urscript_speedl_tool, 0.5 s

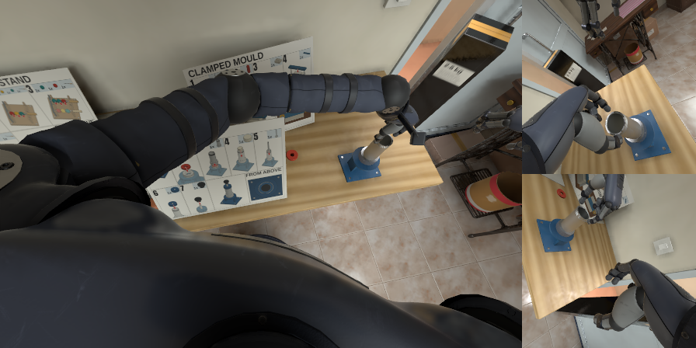R 602 494 303, 22 95 24, -73 -1 68, 65, tips 15 7 124, 23 87 125, 6 87 125, -10 40 66, -21 40 60. L 362 553 339, 0 100 0, -94 0 -34, 30, tips 15 -15 125, 15 -78 126, 6 -44 73, -10 -39 63, -22 -39 57. Base. Head 18 68. Camera 758, 0 93 37, 100 0 0

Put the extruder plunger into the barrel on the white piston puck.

speedl(in_tool([0.000, 0.000, 0.000, 0.00, 0.00, 0.00]), a=5) # right
rq_move(82) # right
set_thumb([0.000, 0.000, 0.000]) # right
set_index([0.000, 0.000, 0.000]) # right
set_middle([0.000, 0.000, 0.000]) # right
set_ring([0.000, 0.000, 0.000]) # right
set_little([0.000, 0.000, 0.000]) # right
speedl(in_tool([0.001, 0.000, -0.053, 0.00, 0.00, 0.00]), a=5) # left
rq_move(174) # left
set_thumb([0.000, 0.000, 0.000]) # left
set_index([0.000, 0.000, 0.000]) # left
set_middle([0.000, 0.000, 0.000]) # left
set_ring([0.000, -0.003, 0.004]) # left
set_little([0.002, 0.002, 0.004]) # left
set_base([0.000, 0.000, 0.000])
set_head([0.00, 0.00])
